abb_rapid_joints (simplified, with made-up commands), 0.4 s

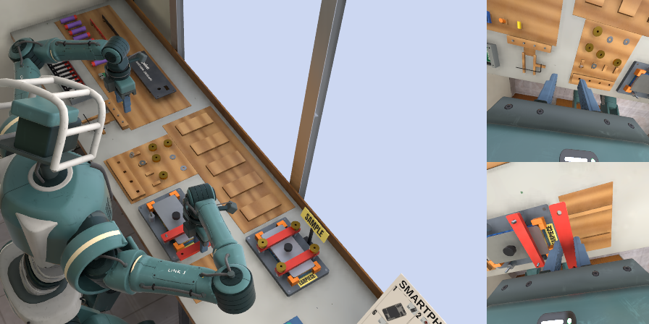R joints 111 52 -111 132 -83 79 -103, 329 -183 69, -1 -1 -100, -1 -100 1, 23. L joints 94 73 -72 122 103 -107 51, 351 310 172, 1 0 -100, -1 -100 0, 40. Torso joints 369. Base. Camera -154 -991 1545, 39 51 -77, 84 -55 5
T_ROB_R: MoveAbsJ [110.6,52.2,-111.1,132.1,-83.3,79.2,-102.8], v10, fine, tool0;
T_ROB_R: g_MoveTo 23.4;
T_ROB_L: MoveAbsJ [94.5,73.3,-72.3,122.5,103.0,-107.4,51.0], v10, fine, tool0;
T_ROB_L: g_MoveTo 40.2;
Set_torso [368.9];
Set_base [0.0,0.0,0.0];

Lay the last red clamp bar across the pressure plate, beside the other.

T_ROB_R: MoveAbsJ [107.7,29.5,-106.2,124.8,-81.3,75.7,-87.7], v300, fine, tool0;
T_ROB_R: g_MoveTo 19.5;
T_ROB_L: MoveAbsJ [94.3,73.4,-72.3,122.5,102.9,-107.2,51.0], v10, fine, tool0;
